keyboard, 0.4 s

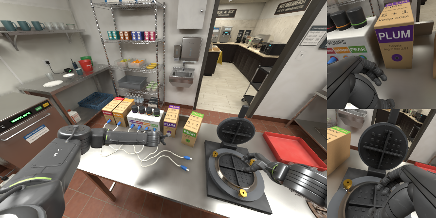R 353 479 231, -32 92 22, 56 0 83, 32, tips 13 17 104, 19 62 106, 5 62 105, -8 34 55, -17 33 50. L 1 588 434, 43 90 6, 29 -8 -95, 33, tips 12 -17 104, 20 -62 105, 5 -62 105, -8 -34 55, -18 -33 50. Base. Camera 682, 0 60 80, 100 0 0

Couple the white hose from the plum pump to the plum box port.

L> d53 f10 s29 i3 e16 j1 x1
